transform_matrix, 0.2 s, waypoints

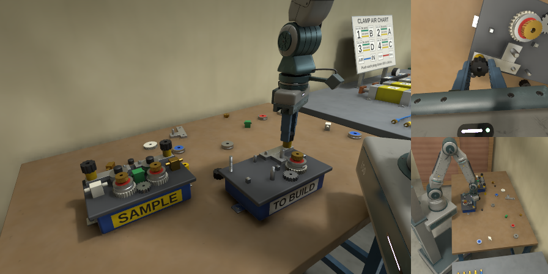R 319 -180 105, 0 0 -100, 27 96 0, 29. Base. Camera 299 397 359, 36 -83 -42, -92 -38 -5
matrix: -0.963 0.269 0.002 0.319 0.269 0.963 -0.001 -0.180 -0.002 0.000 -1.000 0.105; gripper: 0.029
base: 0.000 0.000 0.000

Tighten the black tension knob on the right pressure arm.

matrix: -0.681 0.733 0.001 0.319 0.733 0.681 -0.002 -0.180 -0.002 0.000 -1.000 0.106; gripper: 0.000
base: 0.000 0.000 0.001
